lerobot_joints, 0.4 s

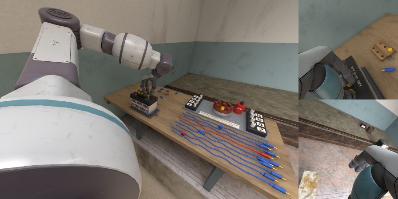R joints 115 39 -44 99 57 -106 42, 805 -215 359, 0 0 -100, 100 -1 0, 119, tips 21 -14 152, 30 130 154, 6 130 155. L joints 55 117 -34 120 80 -99 137, 411 697 163, -3 4 -100, 49 -87 -5, 16, tips 21 -40 153, 34 -73 155, 10 -79 155. Torso joints 344. Base. Head 70 31. Camera 193 85 497, 29 80 -52, 94 -34 0
{"right_j1.pos": 114.5, "right_j2.pos": 39.4, "right_j3.pos": -44.5, "right_j4.pos": 99.0, "right_j5.pos": 57.5, "right_j6.pos": -105.5, "right_j7.pos": 41.5, "right_grip.pos": 100, "right_thumb_x.pos": 21.3, "right_thumb_y.pos": -13.6, "right_thumb_z.pos": 151.9, "right_index_x.pos": 29.9, "right_index_y.pos": 129.6, "right_index_z.pos": 153.6, "right_middle_x.pos": 5.7, "right_middle_y.pos": 130.3, "right_middle_z.pos": 154.5, "left_j1.pos": 55.2, "left_j2.pos": 116.7, "left_j3.pos": -34.1, "left_j4.pos": 120.5, "left_j5.pos": 79.6, "left_j6.pos": -98.9, "left_j7.pos": 136.5, "left_grip.pos": 13, "left_thumb_x.pos": 21.3, "left_thumb_y.pos": -40.0, "left_thumb_z.pos": 152.6, "left_index_x.pos": 34.3, "left_index_y.pos": -73.4, "left_index_z.pos": 155.1, "left_middle_x.pos": 9.8, "left_middle_y.pos": -79.3, "left_middle_z.pos": 155.4, "t1.pos": 343.8, "forward.pos": 0.0, "left.pos": 0.0, "turn_left.pos": 0.0, "pan.pos": 70.0, "tilt.pos": 31.2}

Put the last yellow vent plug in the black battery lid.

{"right_j1.pos": 114.5, "right_j2.pos": 39.4, "right_j3.pos": -44.5, "right_j4.pos": 99.0, "right_j5.pos": 57.5, "right_j6.pos": -105.5, "right_j7.pos": 41.5, "right_grip.pos": 100, "right_thumb_x.pos": 21.2, "right_thumb_y.pos": -13.5, "right_thumb_z.pos": 151.9, "right_index_x.pos": 30.0, "right_index_y.pos": 129.5, "right_index_z.pos": 153.6, "right_middle_x.pos": 5.7, "right_middle_y.pos": 130.2, "right_middle_z.pos": 154.5, "left_j1.pos": 57.6, "left_j2.pos": 118.2, "left_j3.pos": -38.2, "left_j4.pos": 115.9, "left_j5.pos": 74.0, "left_j6.pos": -88.5, "left_j7.pos": 120.0, "left_grip.pos": 14, "left_thumb_x.pos": 21.1, "left_thumb_y.pos": -39.4, "left_thumb_z.pos": 152.6, "left_index_x.pos": 33.3, "left_index_y.pos": -76.7, "left_index_z.pos": 154.8, "left_middle_x.pos": 9.2, "left_middle_y.pos": -77.4, "left_middle_z.pos": 154.7, "t1.pos": 343.8, "forward.pos": 0.0, "left.pos": -0.1, "turn_left.pos": 0.0, "pan.pos": 70.0, "tilt.pos": 31.2}
